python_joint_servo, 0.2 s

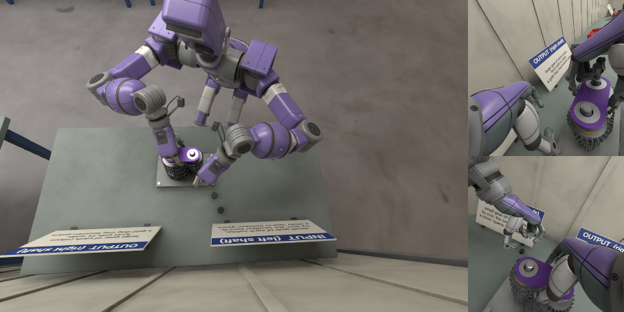R joints 123 24 -60 109 -108 87 -119, 500 56 201, -10 24 -97, 91 41 0, 34, tips 16 13 125, 15 79 126, 6 45 63, -10 43 56. L joints 119 58 -58 114 82 -79 47, 528 154 183, -6 -25 -97, -97 23 0, 28, tips 16 -17 107, 16 -77 108, 6 -44 74, -10 -40 66. Torso joints 277. Base. Camera 711 290 944, -35 -8 -93, -36 93 6
right.servo_j([2.152, 0.420, -1.049, 1.904, -1.884, 1.523, -2.073])
right.gripper.move(0.034)
right.move_thumb(0.016, 0.013, 0.125)
right.move_index(0.015, 0.079, 0.126)
right.move_middle(0.006, 0.045, 0.063)
right.move_ring(-0.010, 0.043, 0.056)
left.servo_j([2.084, 1.008, -1.012, 1.997, 1.439, -1.387, 0.825])
left.gripper.move(0.028)
left.move_thumb(0.016, -0.017, 0.107)
left.move_index(0.016, -0.077, 0.108)
left.move_middle(0.006, -0.044, 0.074)
left.move_ring(-0.010, -0.040, 0.066)
torso.move(0.277)
base.move(0.000, 0.000, 0.000)

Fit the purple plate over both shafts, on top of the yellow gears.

right.servo_j([2.166, 0.415, -1.043, 1.894, -1.873, 1.531, -2.075])
right.gripper.move(0.035)
right.move_thumb(0.016, 0.012, 0.125)
right.move_index(0.015, 0.080, 0.126)
left.gripper.move(0.029)
left.move_index(0.017, -0.076, 0.108)
left.move_ring(-0.010, -0.040, 0.065)
